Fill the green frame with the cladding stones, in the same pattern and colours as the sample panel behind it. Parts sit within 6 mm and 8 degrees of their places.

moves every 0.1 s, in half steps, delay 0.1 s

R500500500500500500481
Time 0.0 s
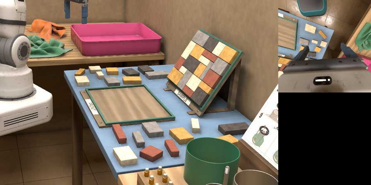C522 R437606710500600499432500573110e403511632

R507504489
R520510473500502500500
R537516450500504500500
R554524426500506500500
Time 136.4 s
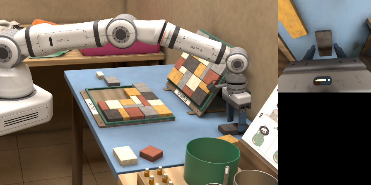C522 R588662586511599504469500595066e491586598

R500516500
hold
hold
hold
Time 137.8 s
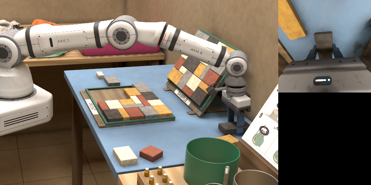C522 R588661586511599504470500595050e490583598

R432438524500528500500
R413460531500534500500
R406482533500538500500
R403492537501538502500
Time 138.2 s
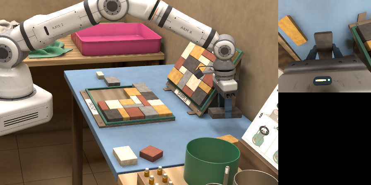C522 R576651590512599502487500599050e482562601

R403498539501538502500
R406500540501538502500
R407498542501538502500
R409498543501538502500
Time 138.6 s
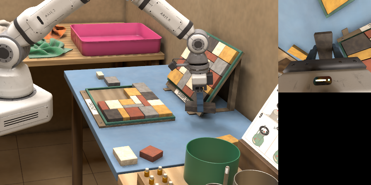C522 R553651599512599498518500598050e467541608

R410498545500538500500
R411498548500538500500
R412498550501538502500
R412498550501538502500
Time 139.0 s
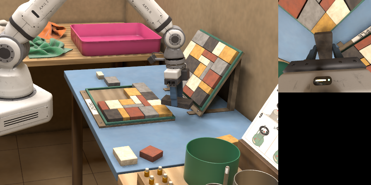C522 R537651607511599495541500591050e459533612

R415498551502540499500
R413498554502540499500
R416498555501538502500
R417498557501538502500
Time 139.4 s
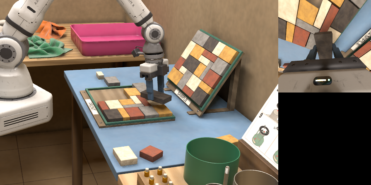C522 R516651619509599492568500574050e446524619

R417498559501538502500
R417500559500540500500
R420504560500538500500
R423510563503538501500
